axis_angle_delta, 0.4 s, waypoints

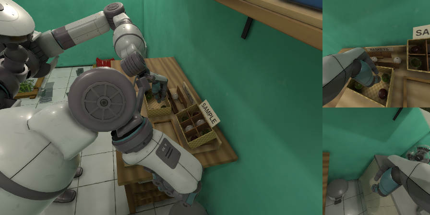R 755 -525 274, 0 0 -100, 86 -50 0, 4, tips 21 40 153, 24 76 154, 9 54 93. L 767 12 87, 14 -13 -98, -68 -73 0, 0, tips 22 -44 153, 24 -72 155, 8 -54 93. Base. Camera 707 -678 649, 7 74 -67, 100 -5 6

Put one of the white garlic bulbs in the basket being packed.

right position: 0.0 0.0 0.0; thumb: 0.0 0.0 0.0; index: 0.0 0.0 0.0; middle: 0.0 0.0 0.0
left position: 0.4 0.0 1.0; rotation: -0.15 -0.22 -0.96 2.6; gripper: 1.2; thumb: 0.0 1.1 0.0; index: -0.1 -1.1 0.0; middle: 0.0 -0.1 0.0
base: 0.0 0.0 0.0
